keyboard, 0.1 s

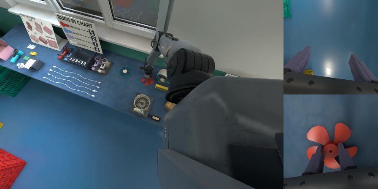R 63 990 562, 0 100 0, 42 0 91, 36. L -192 816 -402, -13 99 3, 50 4 86, 94. Base. Head -86 69. Camera 1014, 0 93 36, 100 0 0

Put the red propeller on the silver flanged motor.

R> a1 r10 s3 x36
